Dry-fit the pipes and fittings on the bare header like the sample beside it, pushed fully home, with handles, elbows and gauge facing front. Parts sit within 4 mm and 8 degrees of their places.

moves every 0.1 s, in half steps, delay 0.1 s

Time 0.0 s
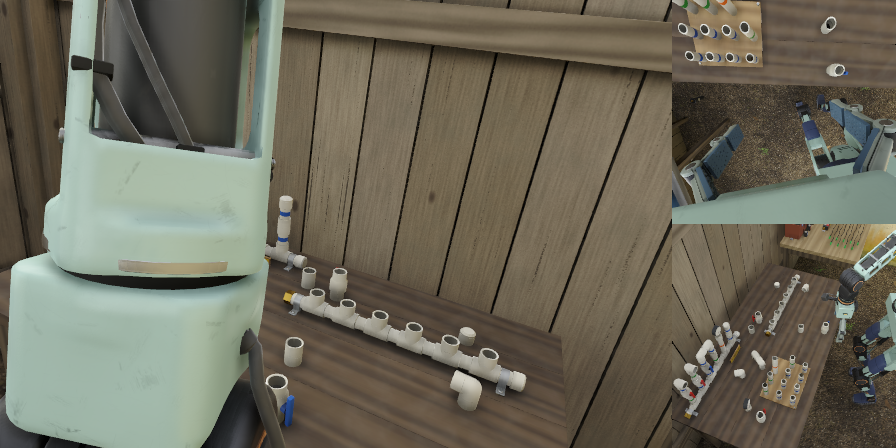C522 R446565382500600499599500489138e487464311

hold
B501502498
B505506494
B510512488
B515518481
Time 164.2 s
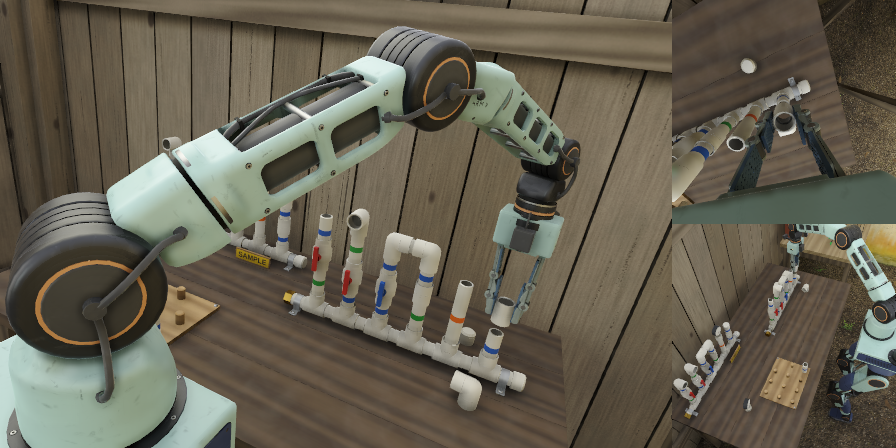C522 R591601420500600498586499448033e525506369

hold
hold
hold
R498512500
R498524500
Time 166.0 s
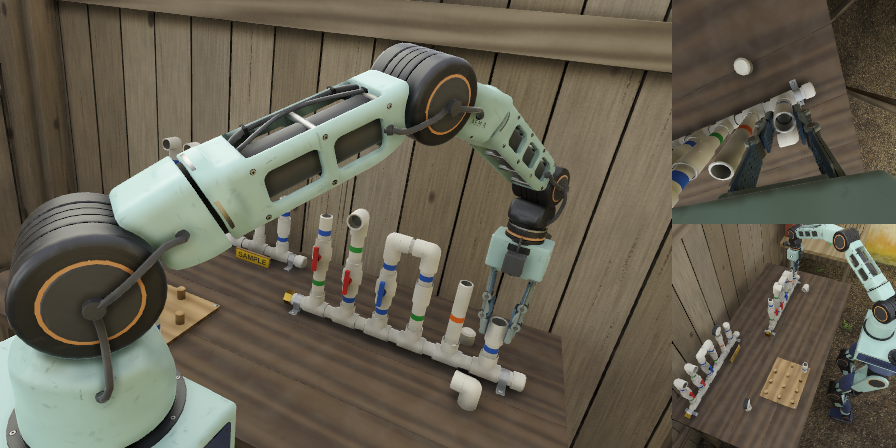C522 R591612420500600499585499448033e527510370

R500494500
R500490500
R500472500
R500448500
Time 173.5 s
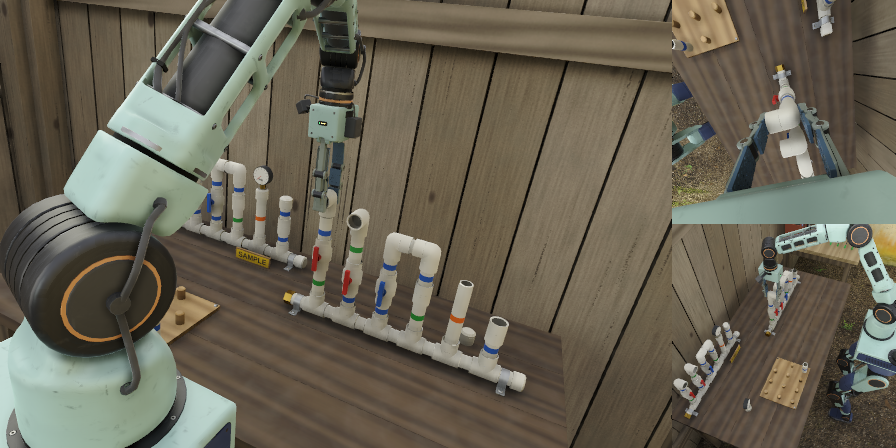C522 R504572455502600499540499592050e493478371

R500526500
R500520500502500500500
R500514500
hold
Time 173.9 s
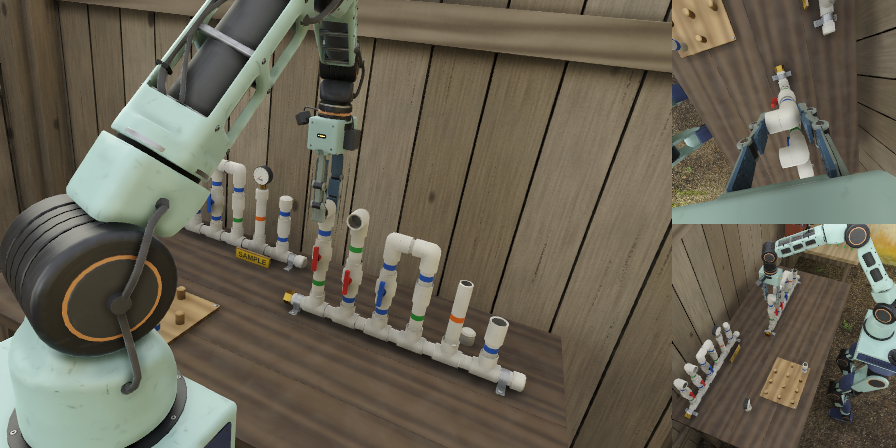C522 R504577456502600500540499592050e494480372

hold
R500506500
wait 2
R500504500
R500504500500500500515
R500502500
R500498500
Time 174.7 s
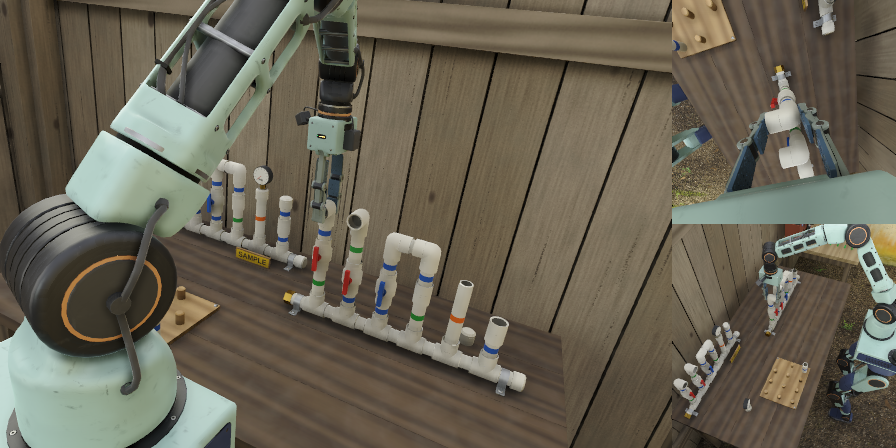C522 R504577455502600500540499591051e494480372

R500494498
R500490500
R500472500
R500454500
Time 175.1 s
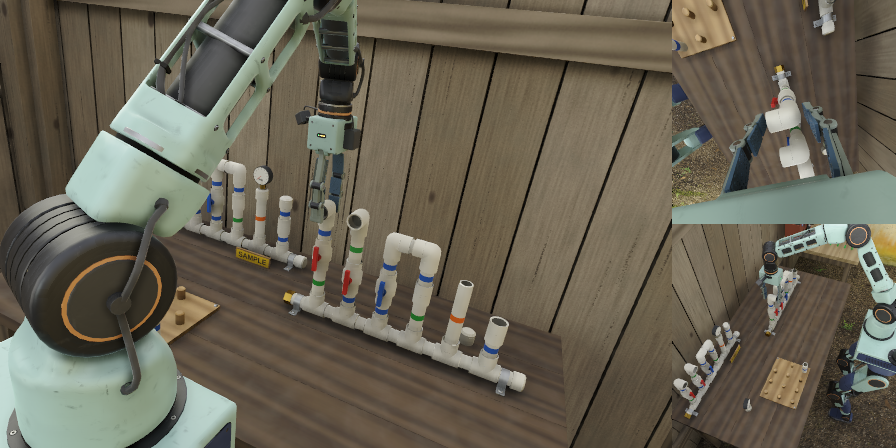C522 R504576455502600500540499591065e494479372

R494450500
R482462505498502500500
R455484514498506500500e490500508
R427506521500510502500
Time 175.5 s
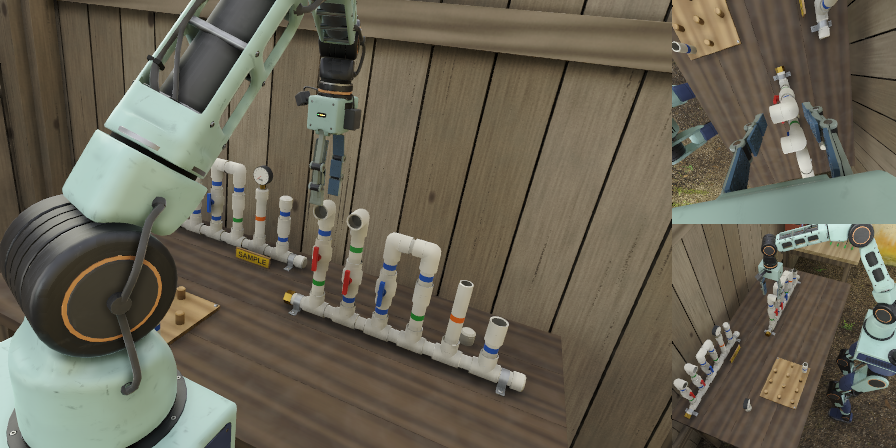C522 R503566456502600500541499591065e491477370

R409520524502520502500
R399528526502528504500
R395530528502534504500
R401530528502536504503
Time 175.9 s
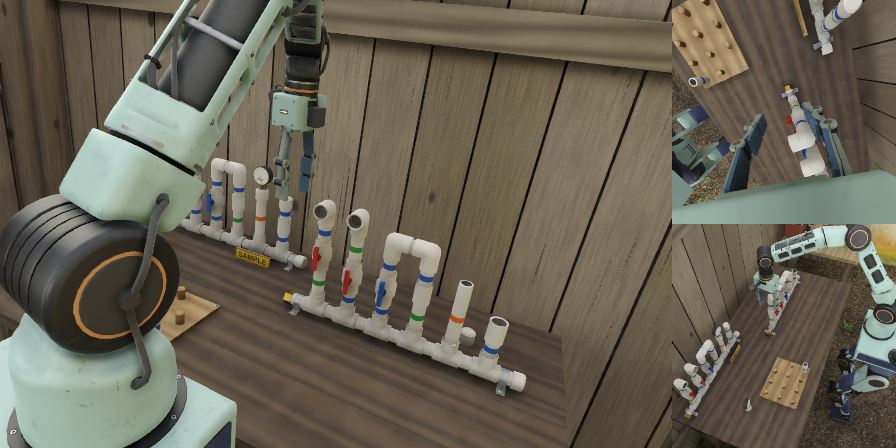C522 R484570461501600500554499584065e486478375

R399530528504536504500
R399528528504536504500
R399528526504536504500
R401530526504536504500
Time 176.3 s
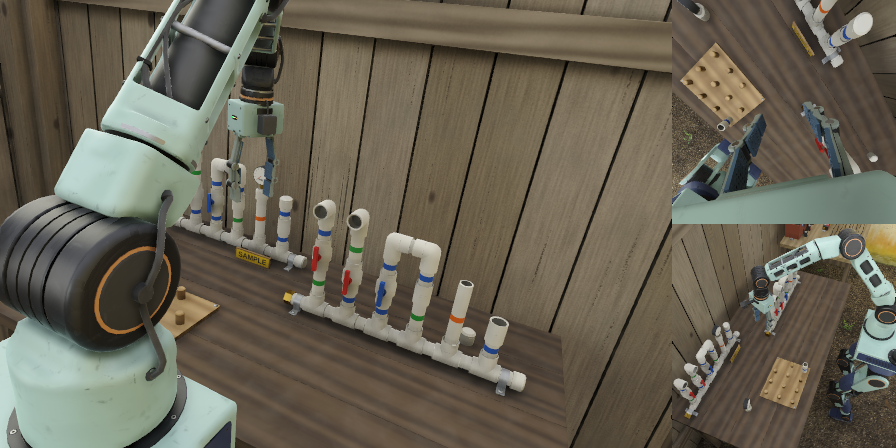C522 R462576467499600502575499566068e477481383

R401530526504536502500
R399530528504536502503
R399528528506538502500
R401528528506538502500
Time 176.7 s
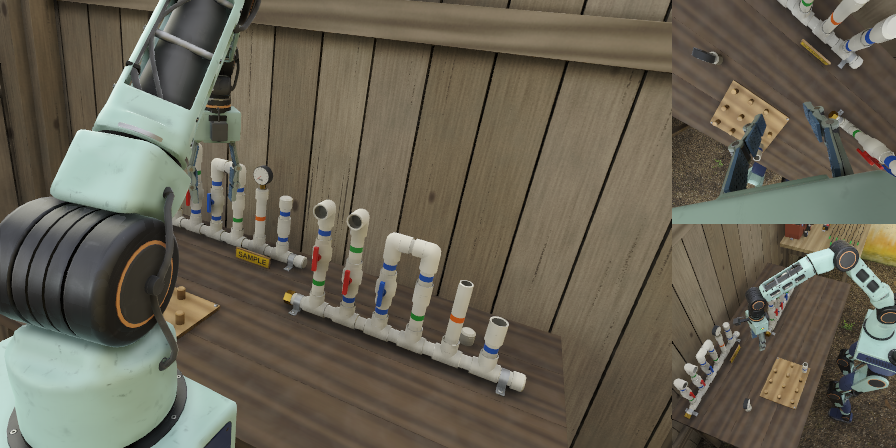C522 R439583473499600505590499543070e466485390

R401528526506536502500
R397530526506536504500
R397530526506536502500
R401530528504536502500
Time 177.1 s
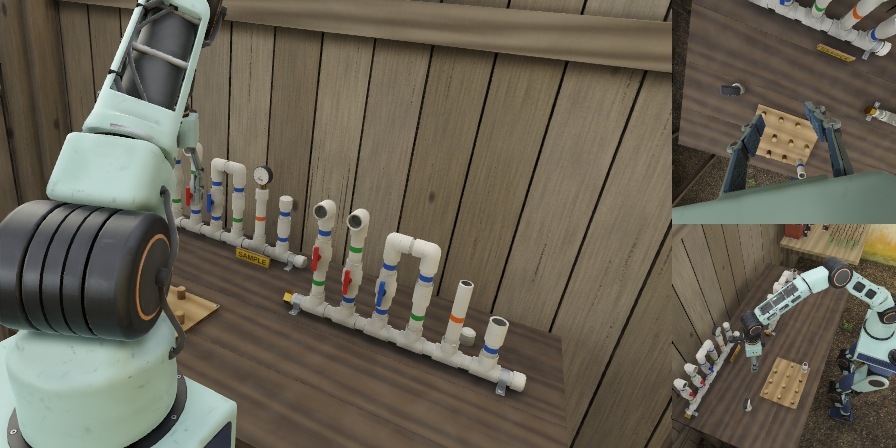C522 R417589479500600509599498516071e452492397

R399530528504536502500
R403534526506534500500
R411546524506528500500
R425558521504520500500
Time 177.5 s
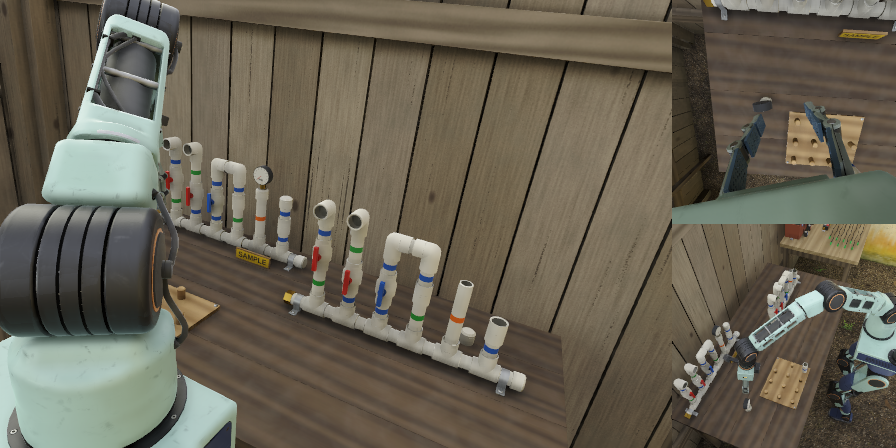C522 R395596485503599511599498489071e435506403

R455556514502512500500
R478546505
R496528502
R500516502
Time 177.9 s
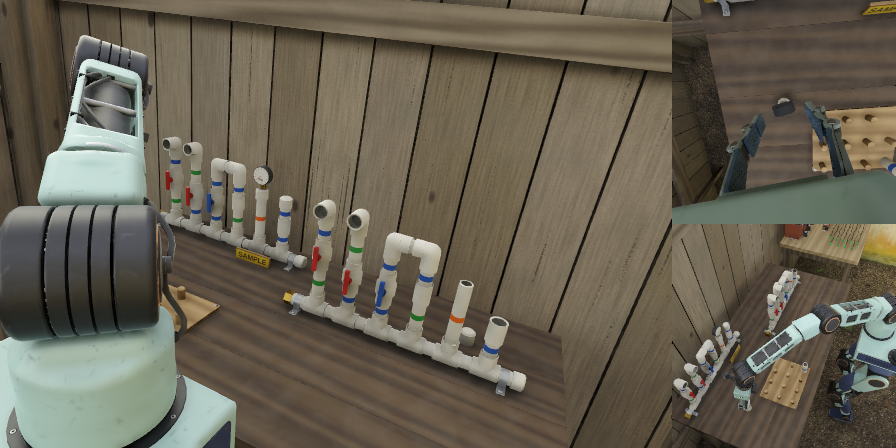C522 R384608488505599512598497478071e425521406

hold
R500502500
hold
hold
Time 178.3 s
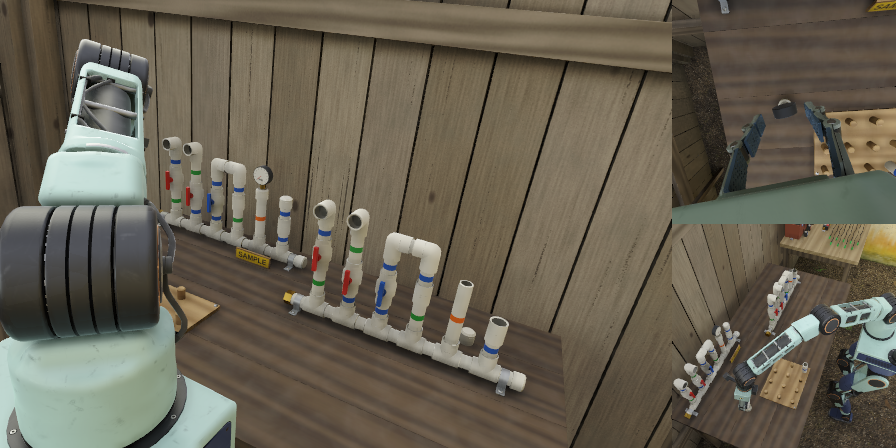C522 R384610488505599512598498479071e425521406

R500518500
R500540500
R500558498500502500500
R500562498
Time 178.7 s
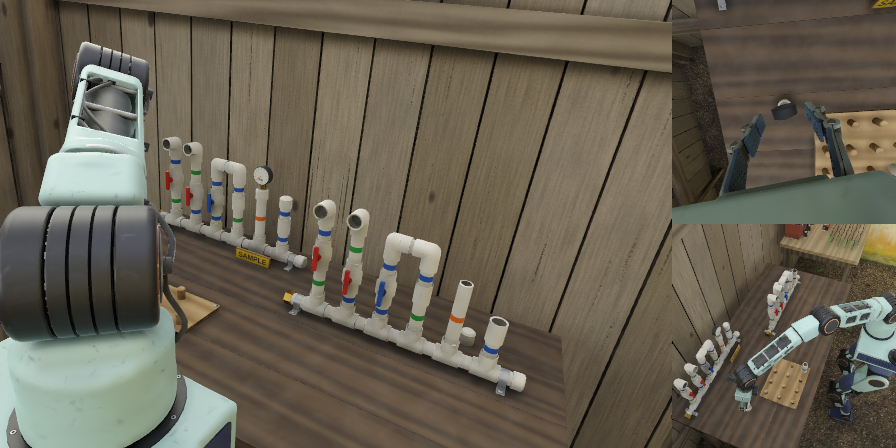C522 R384614488505599512598498479071e425523406

R500546500
R500528500500500500466
hold
R500498500
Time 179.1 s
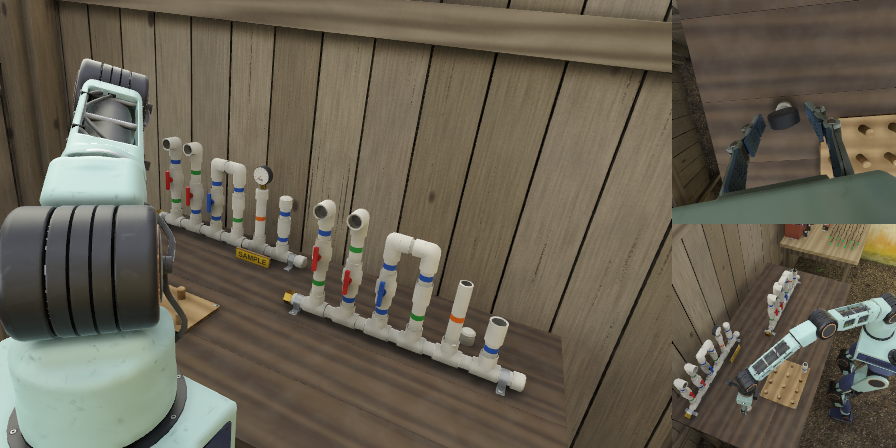C522 R384624488505599512597498478069e424528408

hold
R500492500
R502472500e514484499
R504448498e518470497
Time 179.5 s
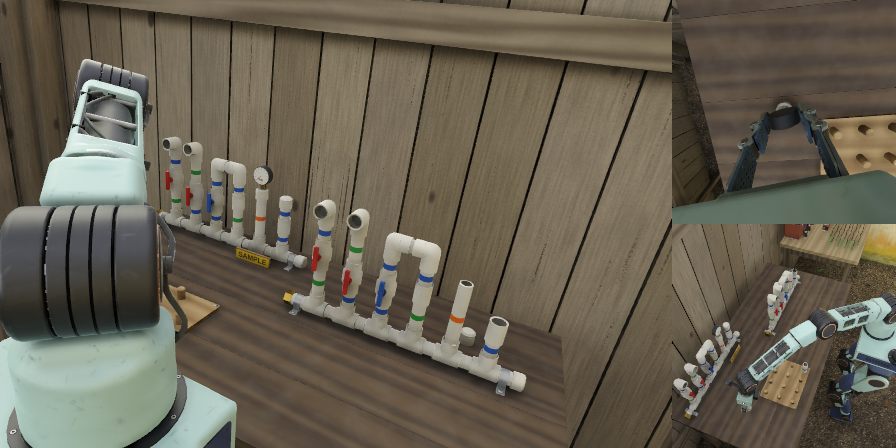C522 R384624488505599512597498478047e424527408

R514422495e520448489
R522404491e521432481
R539400486
R553408482500502500500
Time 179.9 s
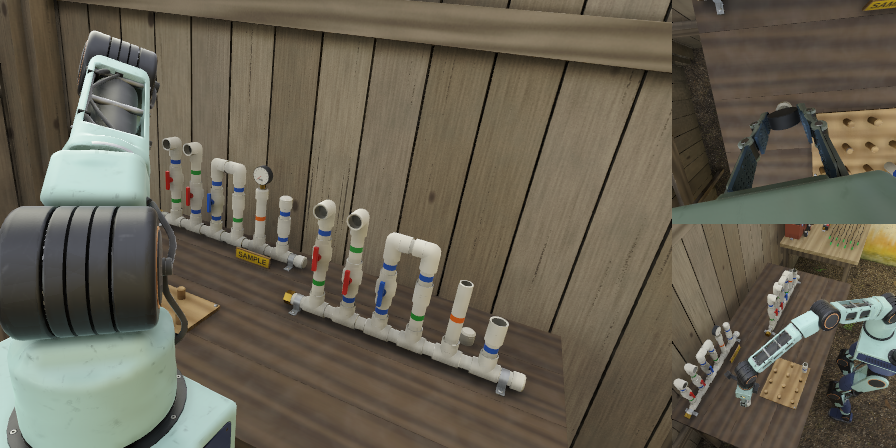C522 R387608487505599513597498478047e428516405

R567418477
R577428473498504500500
R583442469
R587450464498504500500
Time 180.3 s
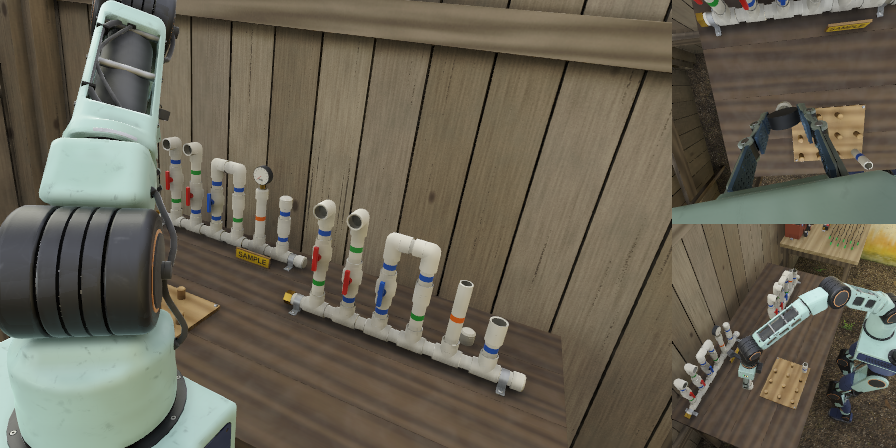C522 R401590482504599513597499476047e439498398

R592456460
R594464456498504498500
R592474454
R594478452498502498500
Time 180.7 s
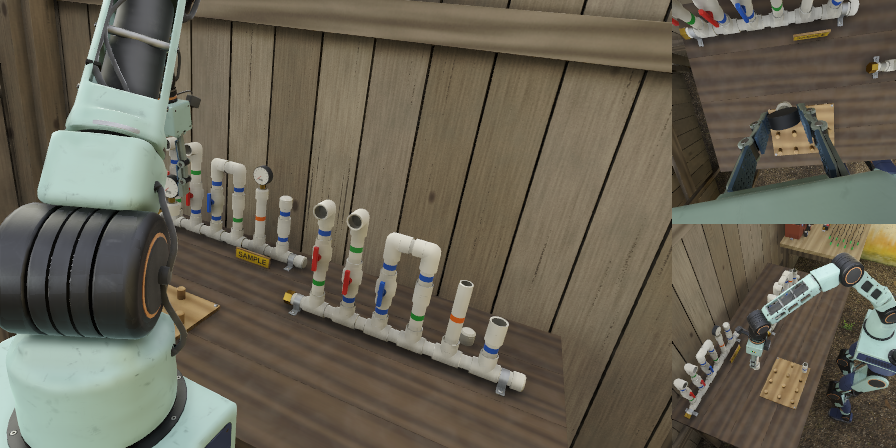C522 R421580474504599513597499474047e450483388

R594480450500504500500
R594482448
R594484446498504498500
R592484446
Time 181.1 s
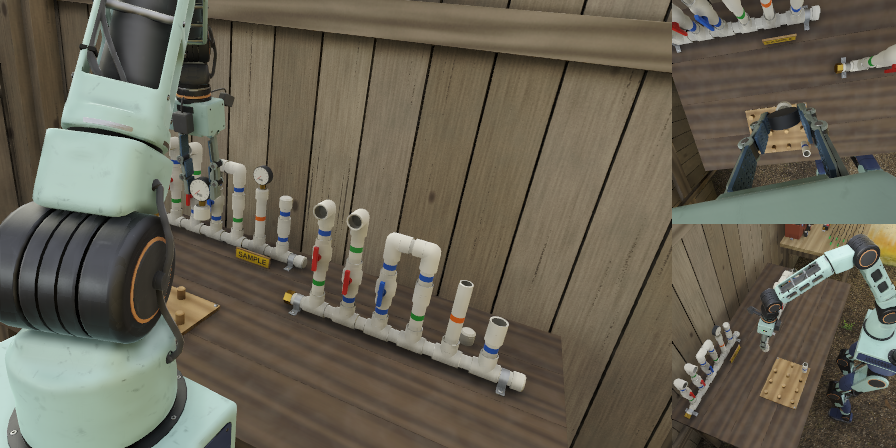C522 R441576462504599513596499472047e459473374

R592484448498502500500
R592484448498504500500
R594484446
R592484448500502498500
